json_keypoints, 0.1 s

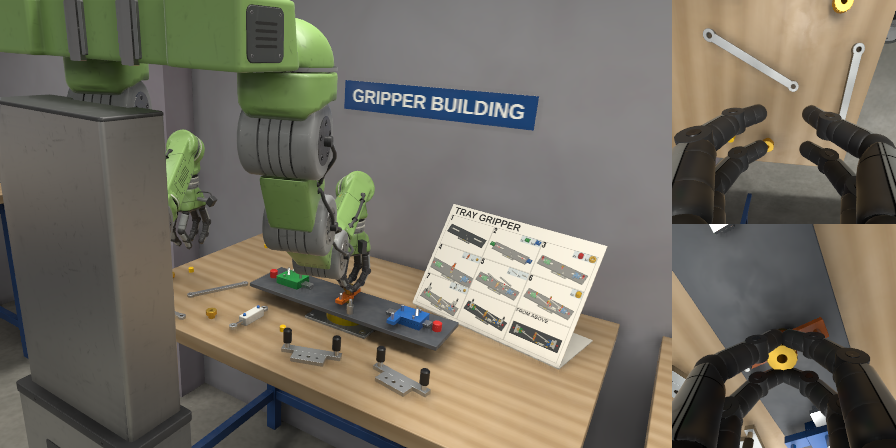R 570 -27 946, 0 0 -100, 92 -39 0, 0, tips 19 -7 146, 18 6 145, -18 3 144, -18 -5 144. L 428 398 1009, 0 0 -100, -100 -9 0, 30, tips 19 23 146, 18 -23 146, -18 -23 146, -18 23 147. Base. Camera -523 -667 1534, 80 51 -32, 54 -84 4
{"right": {"points": [570.0, -26.8, 1066.1, 560.5, -22.7, 946.1, 578.9, -30.4, 946.1], "thumb": [19.0, -7.5, 145.7], "index": [18.4, 5.5, 145.0], "middle": [-18.4, 2.9, 143.8], "ring": [-18.4, -4.5, 144.2]}, "left": {"points": [428.0, 397.5, 1129.2, 403.1, 395.3, 1009.2, 452.7, 399.8, 1009.2], "thumb": [18.6, 23.0, 146.4], "index": [18.4, -22.9, 146.5], "middle": [-18.4, -23.0, 146.4], "ring": [-18.4, 23.1, 146.5]}, "base": [0.0, 0.0, 0.000]}

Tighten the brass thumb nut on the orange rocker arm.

{"right": {"points": [570.4, -25.8, 1066.2, 552.7, -18.4, 946.2, 587.5, -32.8, 946.1], "thumb": [18.2, -16.8, 147.0], "index": [18.4, 17.5, 147.0], "middle": [-18.4, 18.9, 146.8], "ring": [-18.4, -18.5, 147.2]}, "left": {"points": [428.0, 397.7, 1129.1, 403.4, 395.5, 1009.1, 452.6, 400.0, 1009.1], "thumb": [18.6, 23.1, 146.4], "index": [18.4, -22.7, 146.4], "middle": [-18.4, -23.5, 146.4], "ring": [-18.4, 22.5, 146.4]}, "base": [0.0, 0.1, 0.000]}
